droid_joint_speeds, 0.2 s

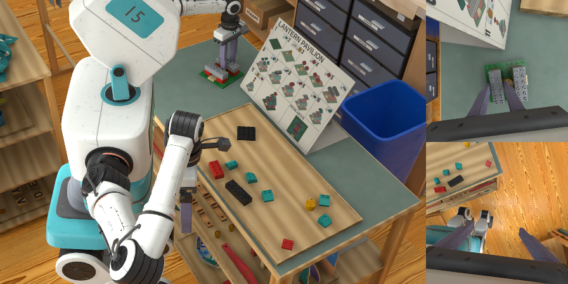R joints 133 68 -84 132 -45 111 -106, 240 -260 1063, 0 0 -100, 0 -100 0, 128. L joints 79 80 -89 58 94 -81 -67, 393 671 788, 1 0 -100, -71 -71 0, 39. Torso joints 283. Base. Camera 251 -1136 2146, 4 71 -70, 100 -2 3

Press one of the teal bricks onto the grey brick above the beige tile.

[0.00, 0.00, 0.00, 0.00, 0.00, 0.00, 0.00, 0.00, 0.11, 0.06, 0.07, 0.10, -0.08, -0.16, 0.05, 0.69, 0.000, 0.000, 0.000, 0.00]
